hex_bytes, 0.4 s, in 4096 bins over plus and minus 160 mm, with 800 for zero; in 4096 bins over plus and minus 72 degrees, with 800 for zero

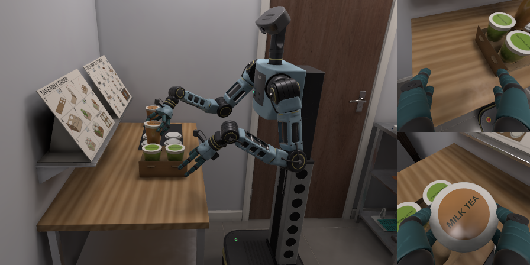R -207 540 1400, -47 71 -53, -75 0 66, 77, tips 18 -46 131, 19 47 131, -19 42 132, -19 -41 132. L -25 567 1098, -68 71 20, 29 0 96, 112, tips 19 66 131, 19 -66 131, -19 -66 131, -19 66 131. Base. Camera 717, 1 37 93, 100 -2 0

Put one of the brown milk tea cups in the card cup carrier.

6237FF9E27FE7EE7FD7227FF8208008007D27F58007DA80080082E7FF800800800800800800000800800800800800800800800800800800800800800800
